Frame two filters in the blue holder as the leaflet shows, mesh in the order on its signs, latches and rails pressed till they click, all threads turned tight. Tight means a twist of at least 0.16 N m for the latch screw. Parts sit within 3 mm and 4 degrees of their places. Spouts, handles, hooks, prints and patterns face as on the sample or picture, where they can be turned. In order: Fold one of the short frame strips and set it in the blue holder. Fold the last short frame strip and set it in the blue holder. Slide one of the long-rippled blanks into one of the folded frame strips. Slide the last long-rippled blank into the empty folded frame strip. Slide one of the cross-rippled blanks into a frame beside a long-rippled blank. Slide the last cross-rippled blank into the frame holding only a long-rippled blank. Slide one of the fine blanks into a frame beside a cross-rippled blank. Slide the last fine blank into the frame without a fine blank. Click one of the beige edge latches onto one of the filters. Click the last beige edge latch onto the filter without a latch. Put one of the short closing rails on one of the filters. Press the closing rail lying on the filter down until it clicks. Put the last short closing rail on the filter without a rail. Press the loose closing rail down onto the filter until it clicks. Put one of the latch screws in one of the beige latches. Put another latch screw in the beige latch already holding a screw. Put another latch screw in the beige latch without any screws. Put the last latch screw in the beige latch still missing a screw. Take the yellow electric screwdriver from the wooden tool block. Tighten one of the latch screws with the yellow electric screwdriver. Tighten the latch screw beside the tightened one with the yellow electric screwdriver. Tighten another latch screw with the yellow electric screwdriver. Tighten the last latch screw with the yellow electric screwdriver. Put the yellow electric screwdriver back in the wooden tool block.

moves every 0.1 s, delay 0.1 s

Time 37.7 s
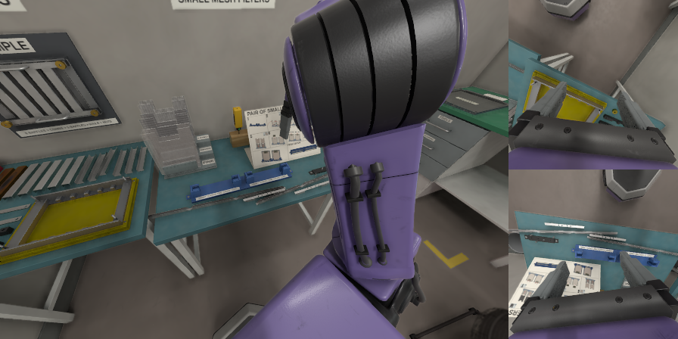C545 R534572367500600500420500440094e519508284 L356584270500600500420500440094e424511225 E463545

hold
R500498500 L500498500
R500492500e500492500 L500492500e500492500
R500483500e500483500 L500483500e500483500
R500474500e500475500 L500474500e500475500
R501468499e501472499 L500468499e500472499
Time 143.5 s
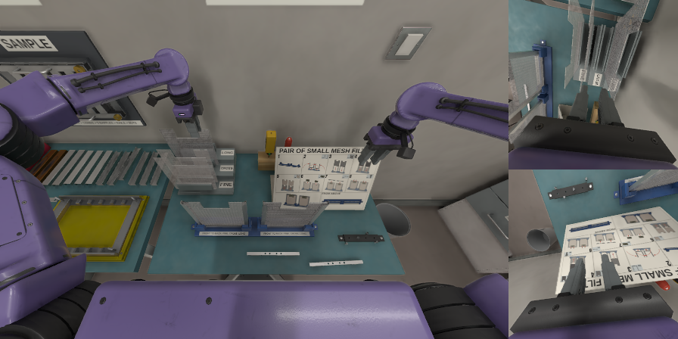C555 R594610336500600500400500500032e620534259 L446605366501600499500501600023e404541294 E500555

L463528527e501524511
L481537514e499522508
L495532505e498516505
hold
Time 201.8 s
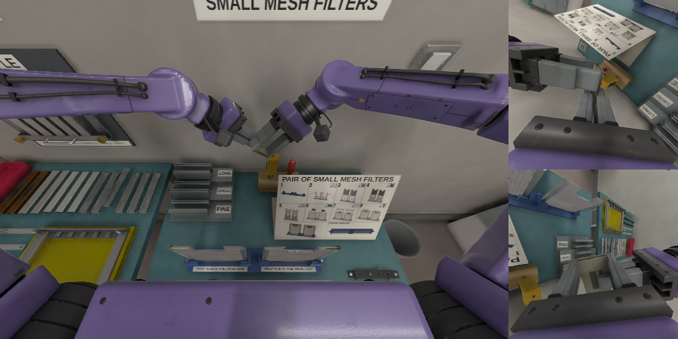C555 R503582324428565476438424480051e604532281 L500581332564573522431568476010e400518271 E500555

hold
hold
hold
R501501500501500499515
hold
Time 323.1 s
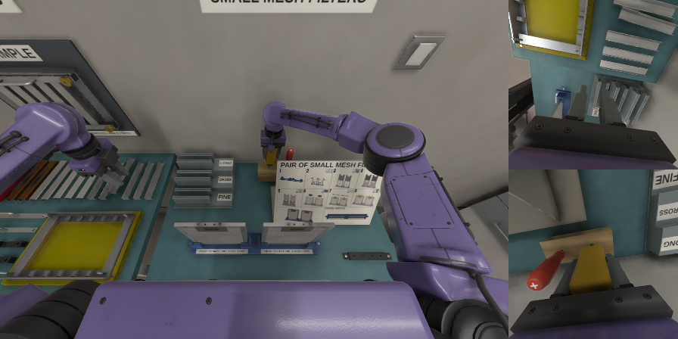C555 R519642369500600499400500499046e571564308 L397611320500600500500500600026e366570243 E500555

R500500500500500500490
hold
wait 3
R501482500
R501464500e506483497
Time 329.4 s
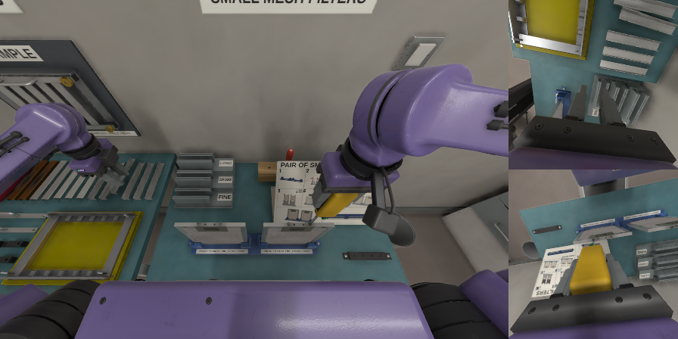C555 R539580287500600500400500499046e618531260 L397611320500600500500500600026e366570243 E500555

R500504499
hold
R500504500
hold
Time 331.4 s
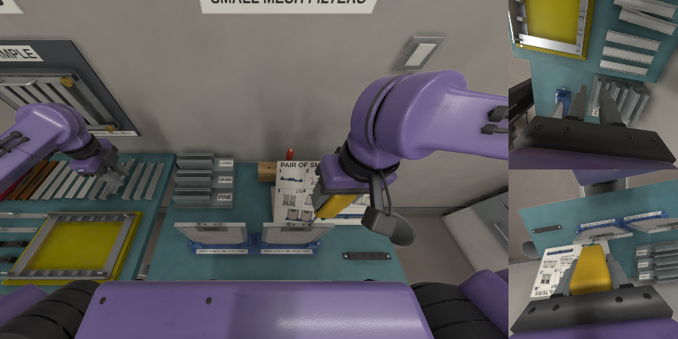C555 R539581287500600501400500497046e618531261 L397611320500600500500500600026e366570243 E500555

hold
R501506500
hold
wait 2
R500503500
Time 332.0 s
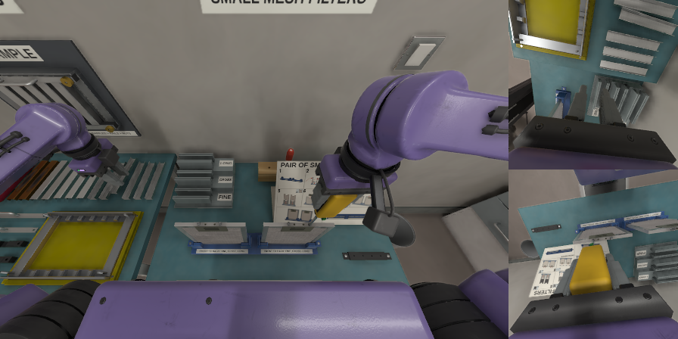C555 R539581287500600501400500496046e619532261 L397611320500600500500500600026e366570243 E500555

R500501500
R500500500499497500500
R500500500499493500500
R500500500500493500500
hold
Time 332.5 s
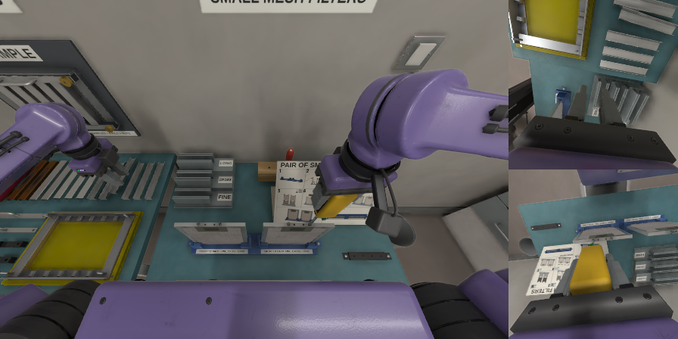C555 R539581287500600500400500491046e619532261 L397611320500600500500500600026e366570243 E500555

R501500499500498500500
hold
hold
R500500500
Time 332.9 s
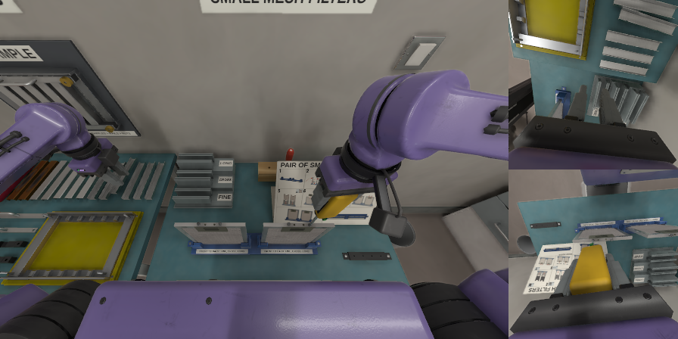C555 R539581287500600500401500489046e619532260 L397611320500600500500500600026e366570243 E500555

R500497500
R500492500e498499501
R493486500500501500500
R480483500500504500500
R466485500500507500500
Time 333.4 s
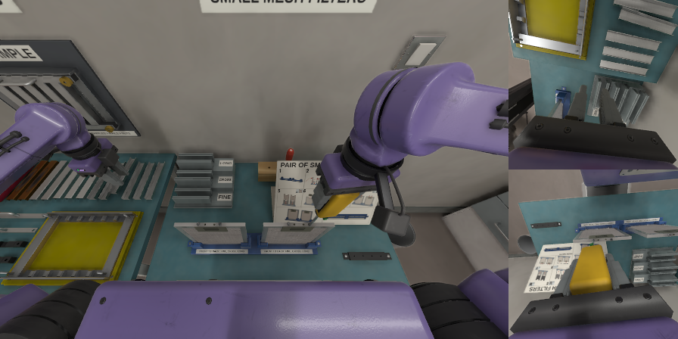C555 R538578287500600500401500490046e616529261 L397610320500600500500500600026e366570243 E500555

R457491500500508500500e464469518
R461497500500507500500e468476517
R475502500
R490505500
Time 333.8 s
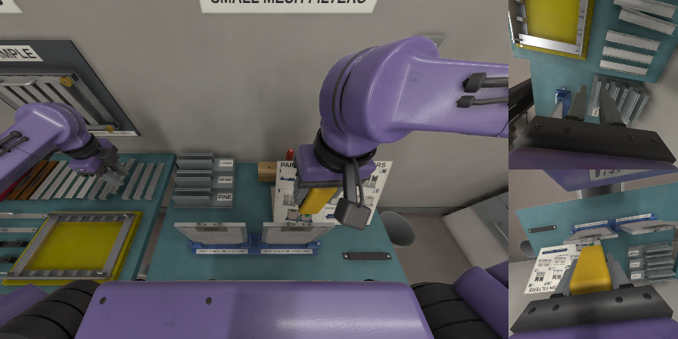C555 R527575287501600500400501497046e608522266 L397611320500600500500500600026e366570243 E500555

R499506499500501501500
R501505499
hold
hold
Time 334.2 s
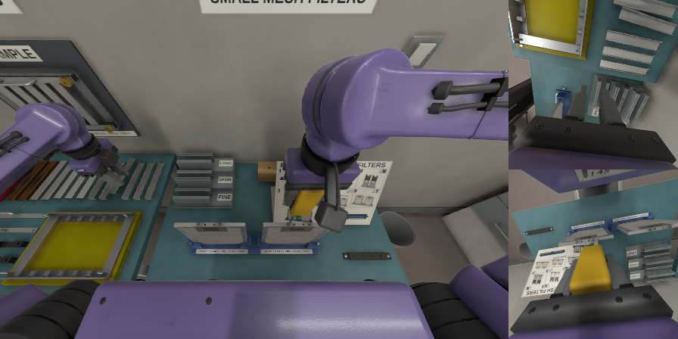C555 R524577287500600500400500499046e605521267 L397611320500600500500500600026e366570243 E500555

hold
hold
hold
hold
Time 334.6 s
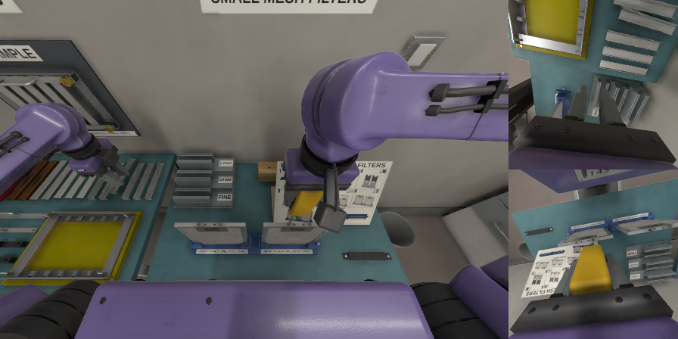C555 R524578287500600500400500499046e606521267 L397611320500600500500500600026e366570243 E500555

hold
R500500500
R500501500
R501504500
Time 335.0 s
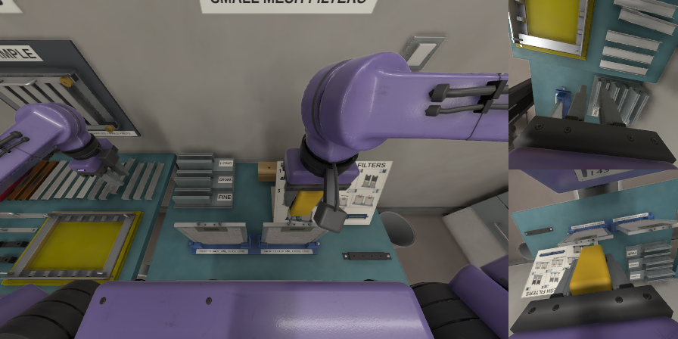C555 R524578287500600500400500499046e606521267 L397611320500600500500500600026e366570243 E500555

R501505500
R501506500
R500506500
hold
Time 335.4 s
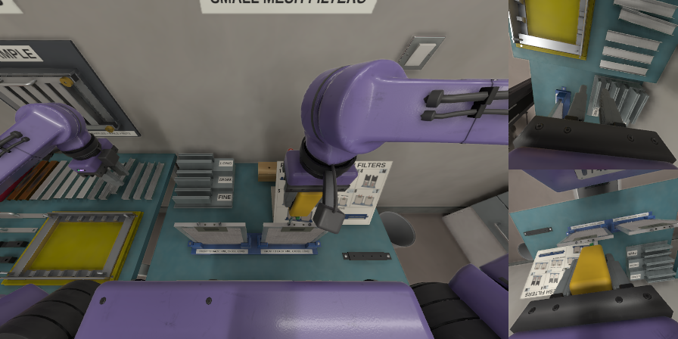C555 R524579287500600500400500499046e606522268 L397611320500600500500500600026e366570243 E500555

hold
hold
R501505500500500500500
hold
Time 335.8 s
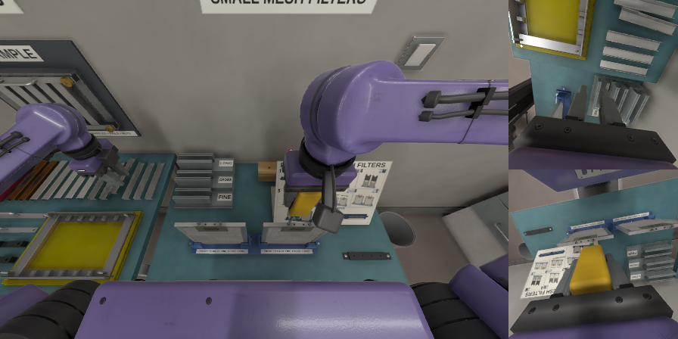C555 R524579287500600500400500499046e606521268 L397611320500600500500500600026e366570243 E500555

hold
R500505500
R500505500
hold
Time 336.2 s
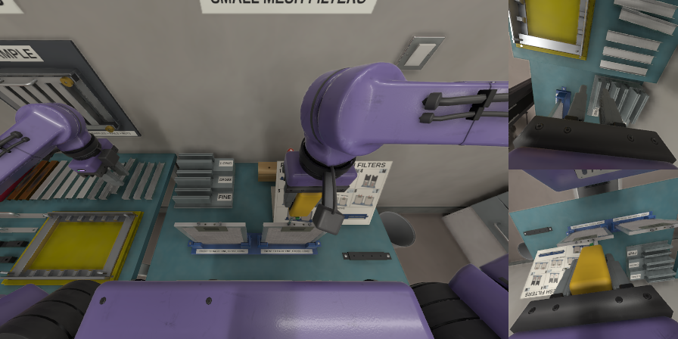C555 R524580287500600501400500499046e606522268 L397611320500600500500500600026e366570243 E500555

R501505500
R501505500
hold
hold
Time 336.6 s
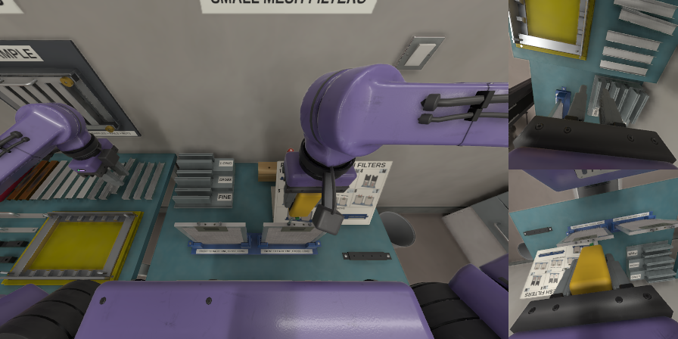C555 R524580287500600501400500499046e606522268 L397611320500600500500500600026e366570243 E500555

R500505500
hold
hold
hold
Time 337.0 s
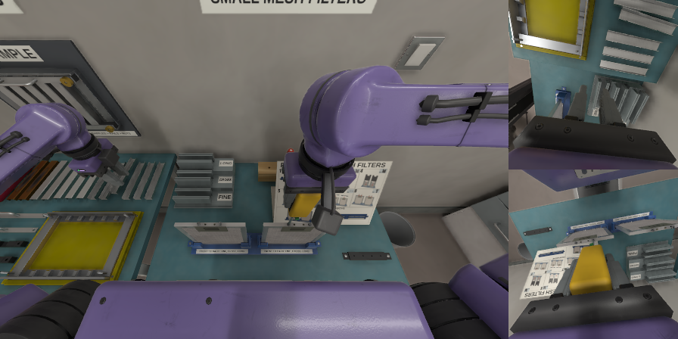C555 R524580287500600500400500499046e606522268 L397611320500600500500500600026e366570243 E500555

R501505500
hold
hold
hold
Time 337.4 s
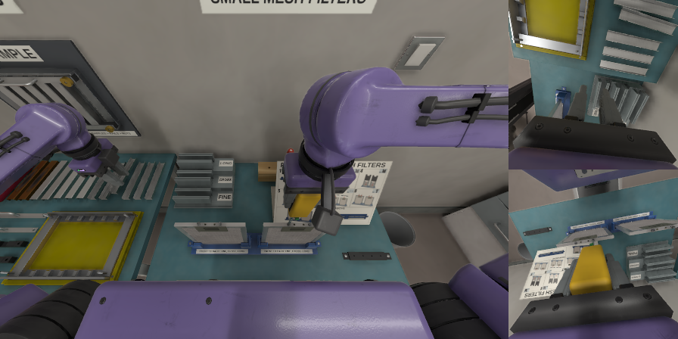C555 R524580287500600501400500499046e606522268 L397611320500600500500500600026e366570243 E500555

hold
R500504500
R500504500
R500504500
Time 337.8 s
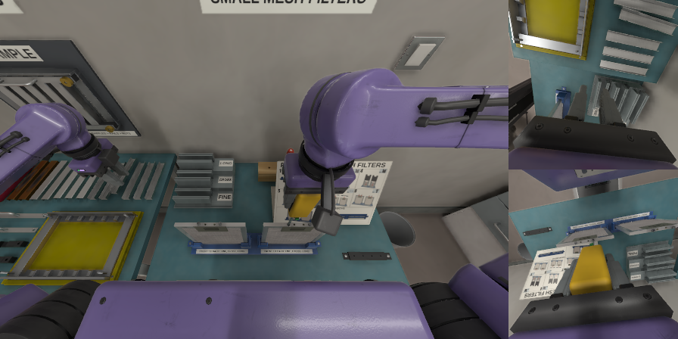C555 R524581287500600501400500499046e606522268 L397611320500600500500500600026e366570243 E500555

hold
R501504500
hold
hold
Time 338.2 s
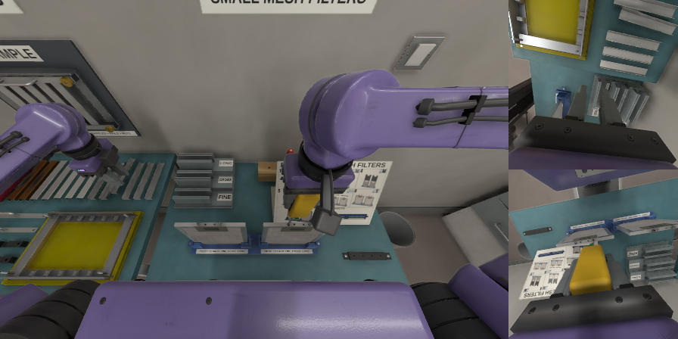C555 R524581287500600500400500499046e606522268 L397611320500600500500500600026e366570243 E500555

hold
R500505500
hold
hold
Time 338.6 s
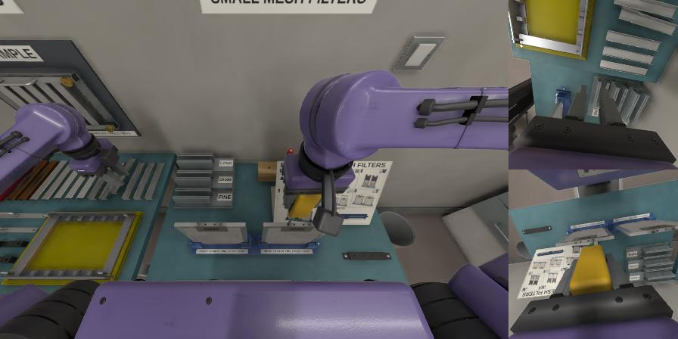C555 R524581287500600501400500497046e606522268 L397611320500600500500500600026e366570243 E500555

hold
R501506500
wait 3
R501507500
hold
hold
R501504500
R501502500499502500500
R501501500499497500500
R500501500500492500500e501505505
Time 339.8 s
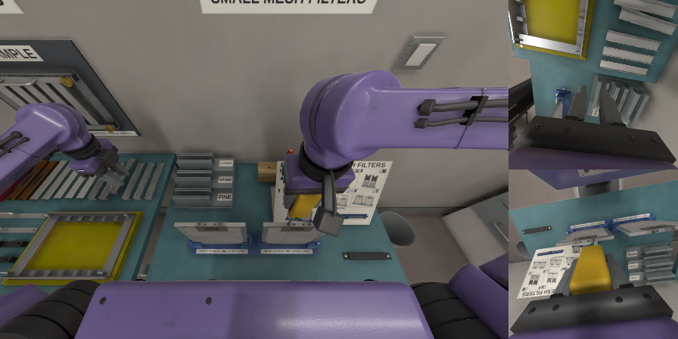C555 R524581287500600501400500496046e606522268 L397611320500600500500500600026e366570243 E500555

R500501500500493500500
hold
hold
hold
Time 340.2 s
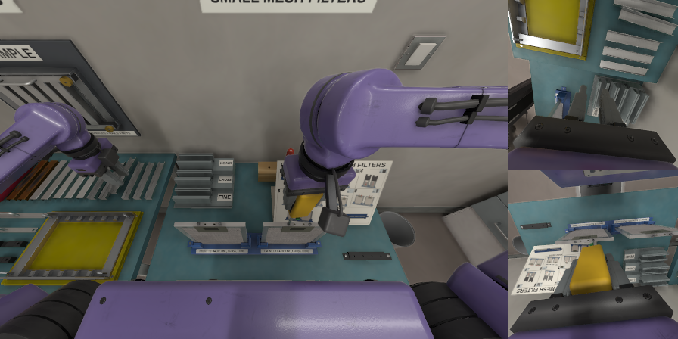C555 R524581287500600501401500490046e606523269 L397610320500600500500500600026e366570243 E500555

R500495499
R497490499
R478485500500501500500
R457483500500502500500e458476513
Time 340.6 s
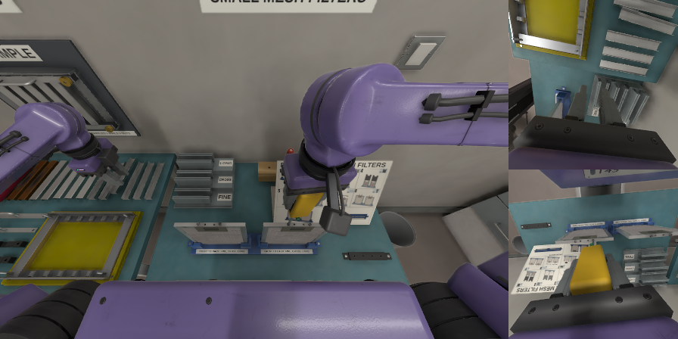C555 R524579287500600500401500489046e606523269 L397610320500600500500500600026e366570243 E500555

R438488499500504500500e441472519
R429493499500504500500e434476520
R427497499500504500500e430481517
R428499499500504501500e429486513
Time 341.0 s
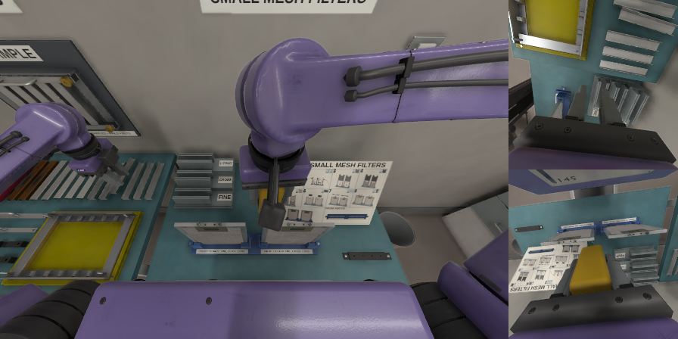C555 R504576287501600500400501493046e590514274 L397611320500600500500500600026e366570243 E500555

R428499499500505501500e429491509
R432500499500505501500e433495506
R451502499
R473504499
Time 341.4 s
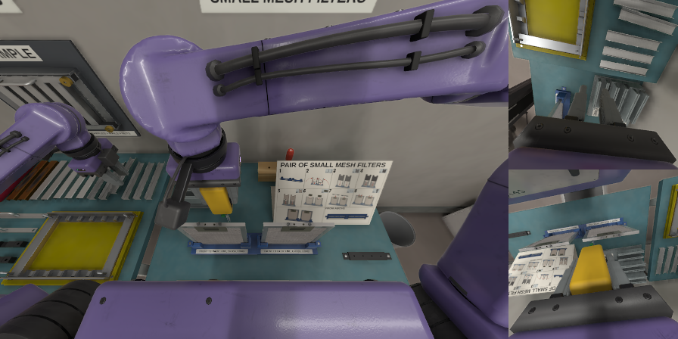C555 R479576287501600500400501499046e561510278 L397611320500600500500500600026e366570243 E500555

R492505500
R500505500
R502504500
hold
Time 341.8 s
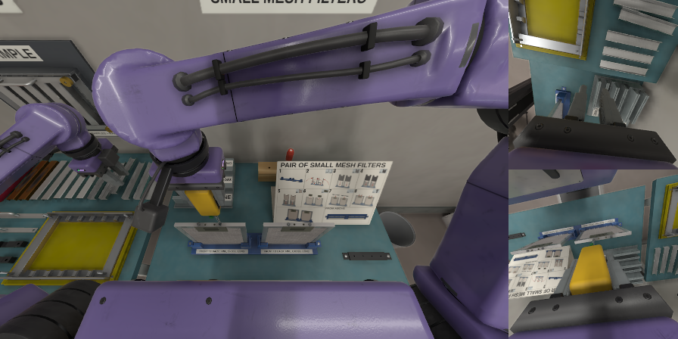C555 R477577287500600500400500499046e559511278 L397611320500600500500500600026e366570243 E500555

hold
hold
hold
hold
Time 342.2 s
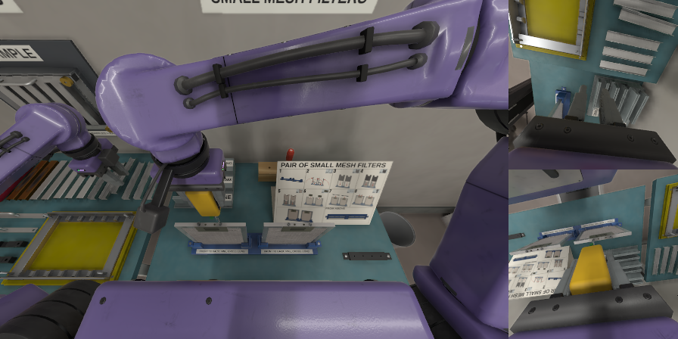C555 R477578287501600500400501499046e559511278 L397611320500600500500500600026e366570243 E500555

hold
R500500500
R500501500
R500503500
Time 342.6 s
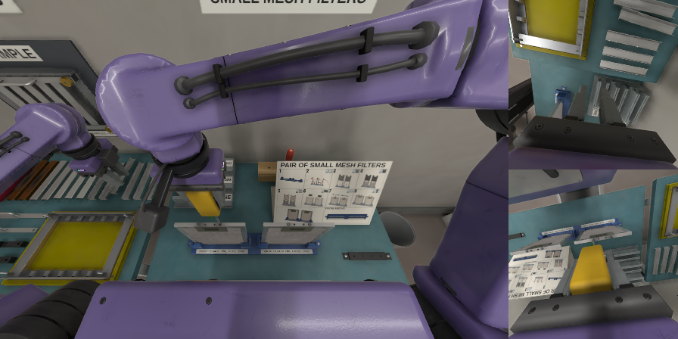C555 R477578287500600500400500499046e559511279 L397611320500600500500500600026e366570243 E500555

R501505500
R501506500
R501506499
R500506499500500500500
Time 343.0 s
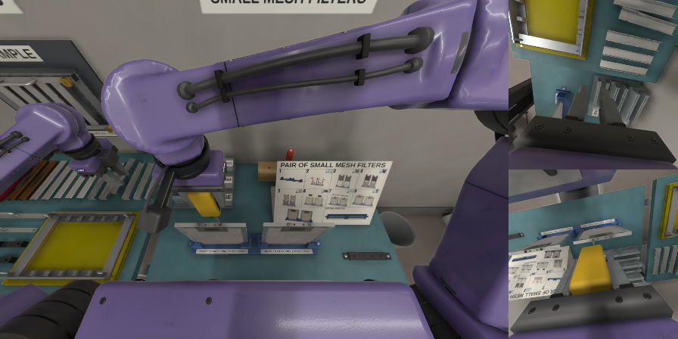C555 R477579287500600500400500499046e559511279 L397611320500600500500500600026e366570243 E500555

hold
R500506500500500500500
hold
hold
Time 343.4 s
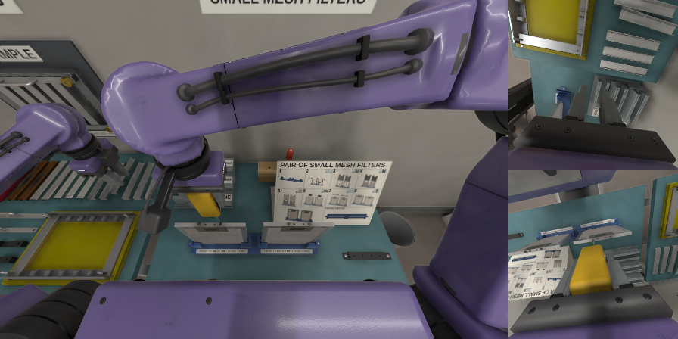C555 R477579287500600501400500499046e559511279 L397611320500600500500500600026e366570243 E500555

hold
hold
hold
R500505500
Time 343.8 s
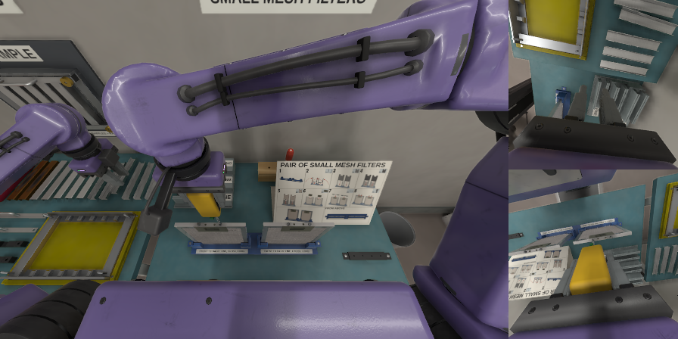C555 R477580287500600501400500499046e559511279 L397611320500600500500500600026e366570243 E500555

R500505500
hold
R500505500
hold
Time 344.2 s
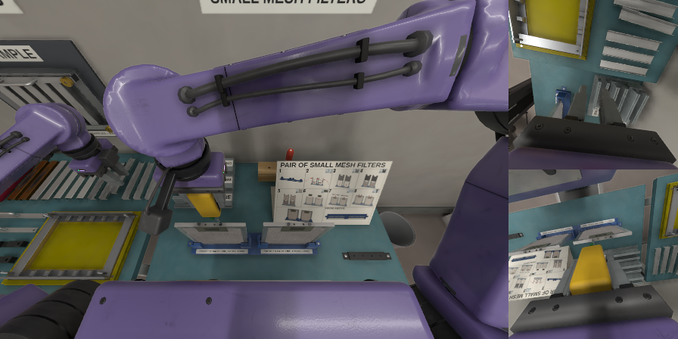C555 R477580287500600501400500499046e559511279 L397611320500600500500500600026e366570243 E500555

R500505500
hold
R500505500
hold
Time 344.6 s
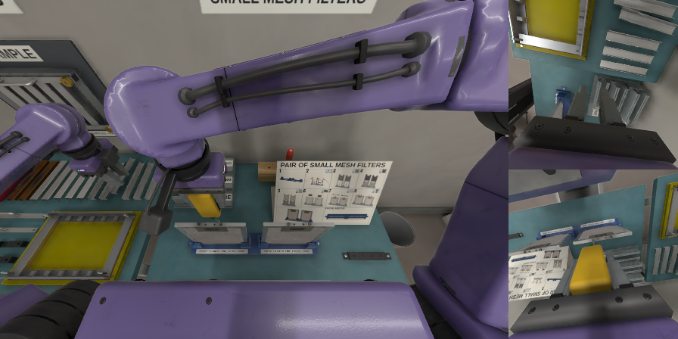C555 R477580287500600501400500499046e559511279 L397611320500600500500500600026e366570243 E500555

hold
R500505500
hold
R500505500
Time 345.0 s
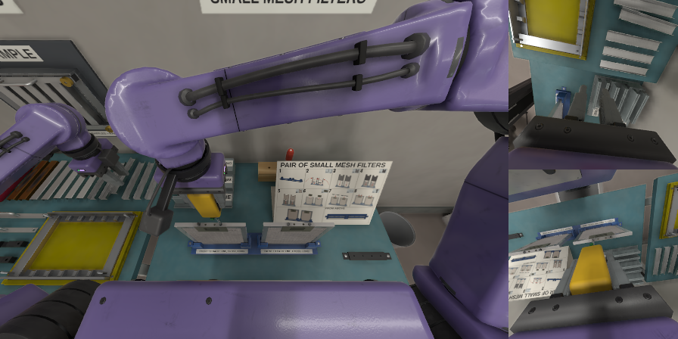C555 R477580287500600501400500499046e559511279 L397611320500600500500500600026e366570243 E500555

hold
hold
R500505500
hold
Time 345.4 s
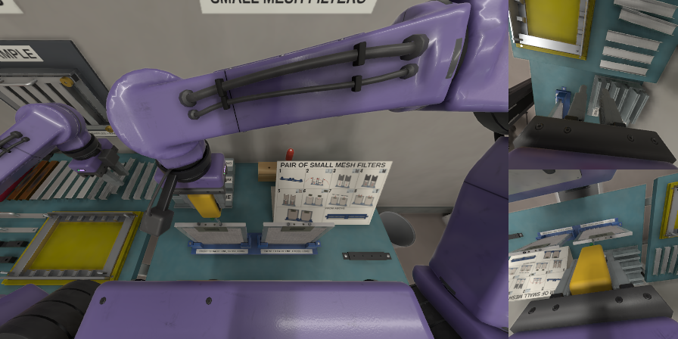C555 R477581287500600501400500499046e559511279 L397611320500600500500500600026e366570243 E500555

hold
R500504500
hold
hold
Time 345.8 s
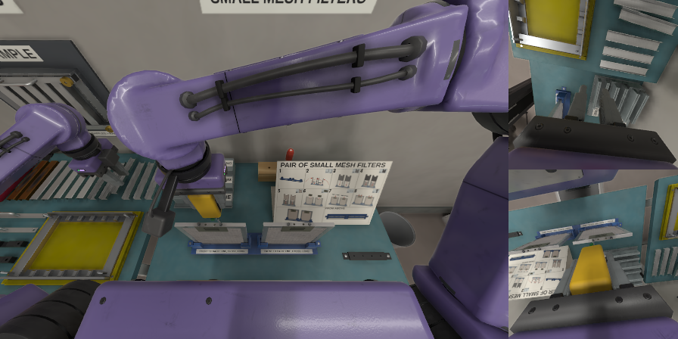C555 R477581287500600501400500497046e559511279 L397611320500600500500500600026e366570243 E500555

R500505500
hold
hold
hold
R500506500
hold
hold
hold
R500507500
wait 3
R500505500
R500502500499502500500
R500502501499497500500e501504505
R500502500500492500500e501506508
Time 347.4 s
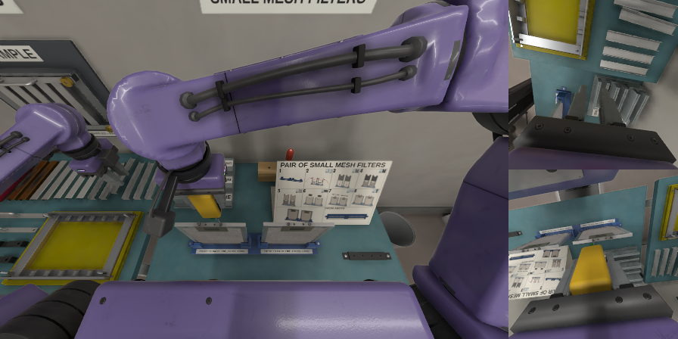C555 R477581287500600501400500497046e559511279 L397611320500600500500500600026e366570243 E500555

R500502500500492500500
hold
hold
hold
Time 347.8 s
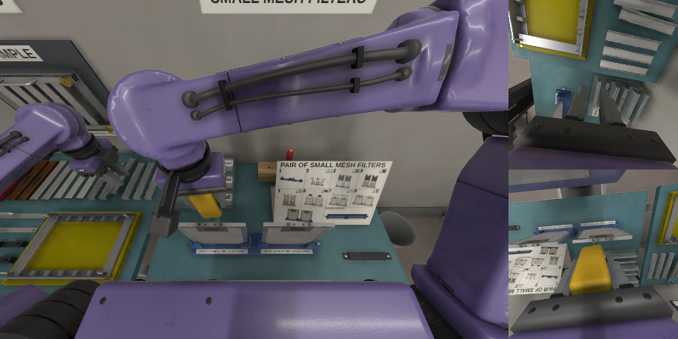C555 R477581287500600501401500489046e559513281 L397611320500600500500500600026e366570243 E500555

R500496500
R498490500
R487485500500503500500
R474482499500506500500
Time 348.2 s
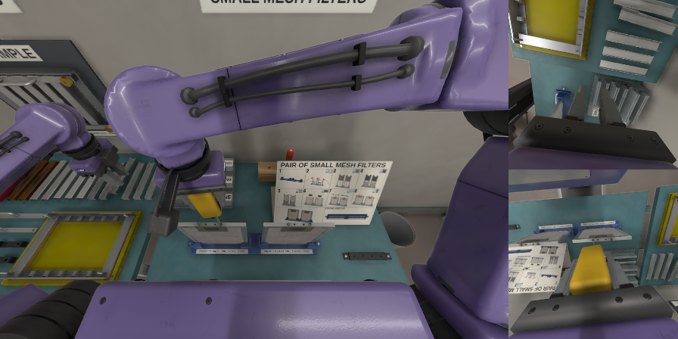C555 R476579287500600501401500489046e560513281 L397611320500600500500500600026e366570243 E500555

R462488499500508500500e462500492
R457494499500508500500e459504494
R468500500500506500500
R483503501
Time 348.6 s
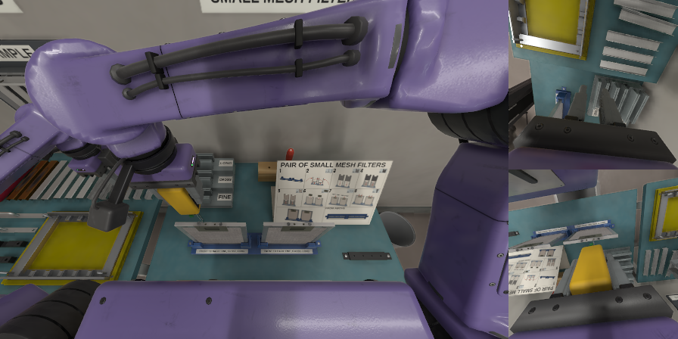C555 R463576287501600500400501498046e546512278 L397611320500600500500500600026e367570243 E500555

R496505501
R501505500
R501504499
hold
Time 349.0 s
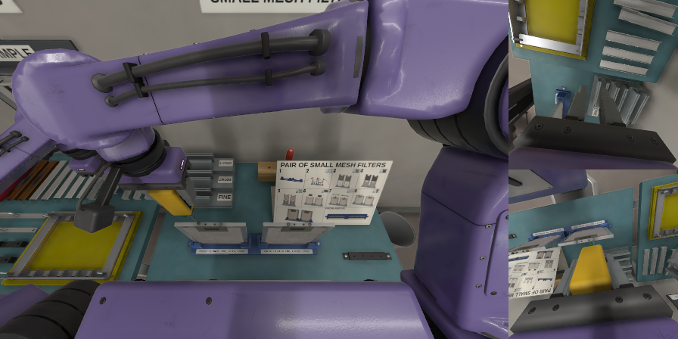C555 R462578287500600500400500499046e544513278 L397610320500600500500500600026e366570243 E500555

hold
hold
hold
hold
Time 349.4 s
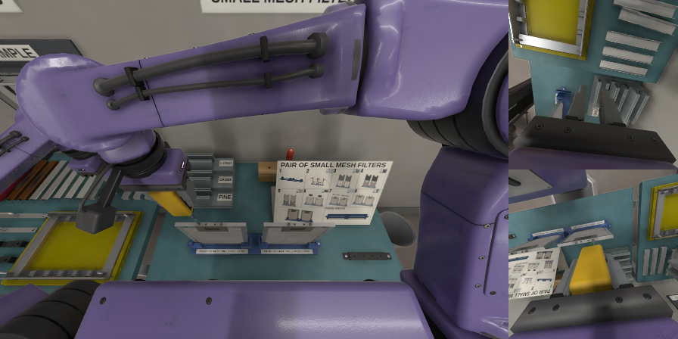C555 R462578287500600500400500499046e545513278 L397611320500600500500500600026e366570243 E500555

hold
hold
R500501500
R501503500
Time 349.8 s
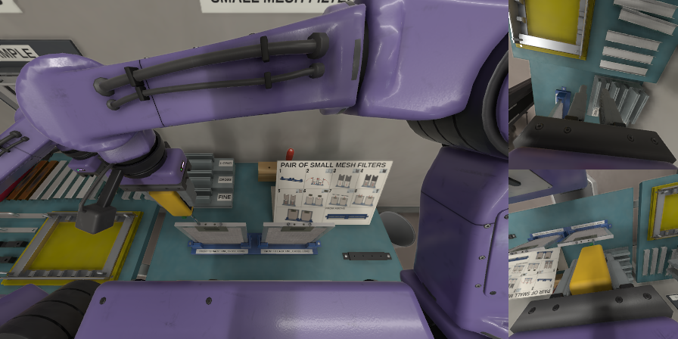C555 R462578287500600500400500499046e545513278 L397611320500600500500500600026e366570243 E500555

R501505500
R501506500
R501506500
hold
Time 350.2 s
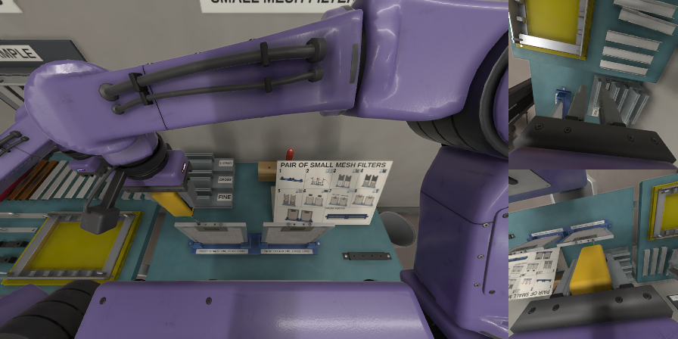C555 R462579287500600501400500499046e545513278 L397611320500600500500500600026e366570243 E500555

R500506500500500500500
hold
R500505500
hold
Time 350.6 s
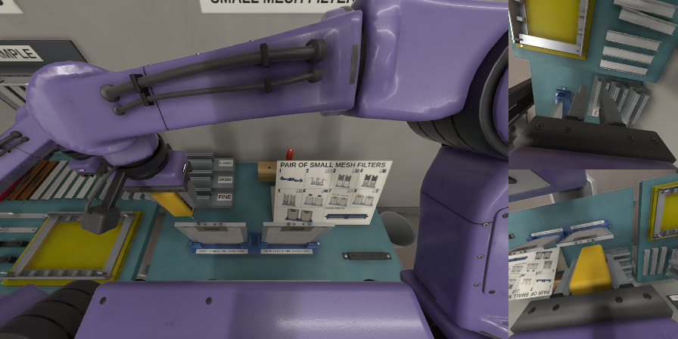C555 R462579287500600501400500499046e544513279 L397611320500600500500500600026e366570243 E500555

hold
hold
R500505500
hold
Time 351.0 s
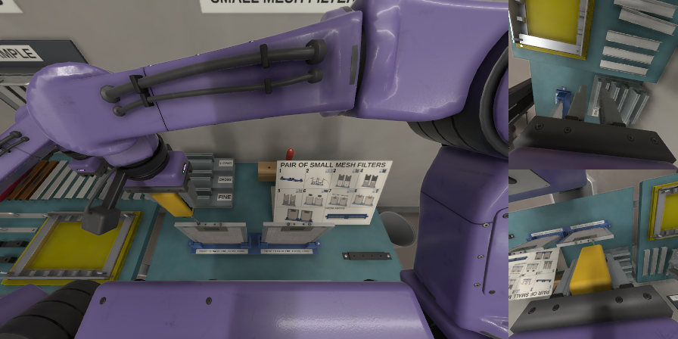C555 R462579287500600501400500499046e544513278 L397611320500600500500500600026e366570243 E500555

hold
R500505500
hold
hold
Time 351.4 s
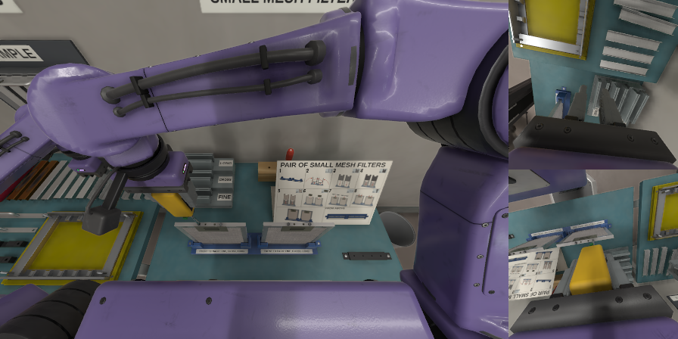C555 R462580287500600501400500499046e544513278 L397610320500600500500500600026e366570243 E500555

R501505500
hold
R500505500
R500505500
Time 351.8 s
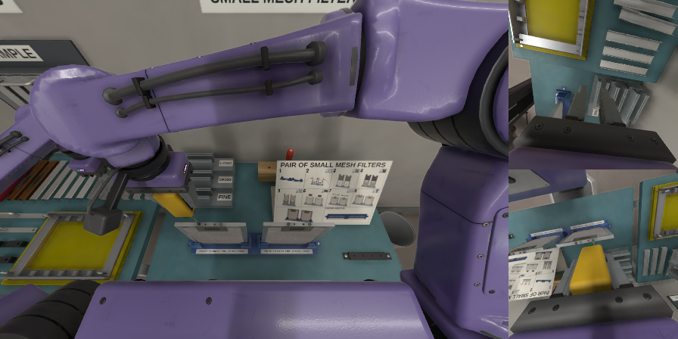C555 R462580287500600501400500499046e545513279 L397610320500600500500500600026e366570243 E500555

R500505500
hold
R500505500
hold
